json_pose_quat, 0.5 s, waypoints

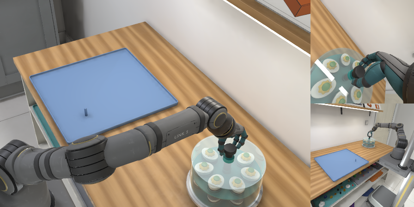R 608 -151 168, -2 -1 -100, 99 10 -2, 42, tips 13 12 104, 20 67 105, 5 67 105. Base. Camera 12 -769 1021, 38 67 -64, 87 -50 0
{"arm": {"position": [0.608, -0.151, 0.168], "rotation": [0.003, -0.671, -0.742, 0.009], "gripper": 0.042, "thumb": [0.013, 0.012, 0.104], "index": [0.020, 0.067, 0.105], "middle": [0.005, 0.067, 0.105]}, "base": [0.000, 0.000, 0.000]}

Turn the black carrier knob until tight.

{"arm": {"position": [0.609, -0.153, 0.169], "rotation": [-0.001, -0.317, -0.948, 0.001], "thumb": [0.012, 0.011, 0.104], "index": [0.020, 0.066, 0.105], "middle": [0.005, 0.066, 0.105]}}
